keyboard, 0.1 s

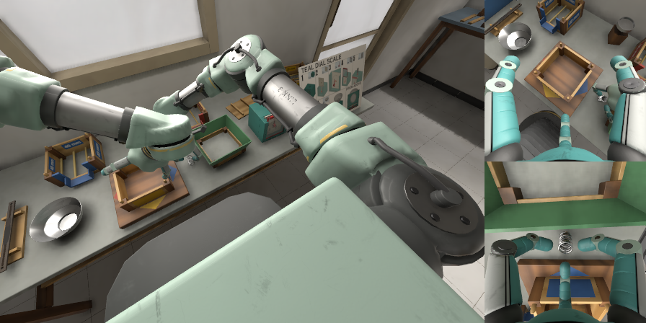R -220 582 408, 0 100 -1, 4 -1 -100, 42, tips 0 -29 133, 25 15 133, -25 14 133. L -286 399 269, -66 70 26, -2 -36 93, 142, tips 0 82 146, 71 -41 147, -71 -41 146. Base. Camera 633, 0 84 55, 100 0 0

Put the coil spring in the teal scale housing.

R> f3
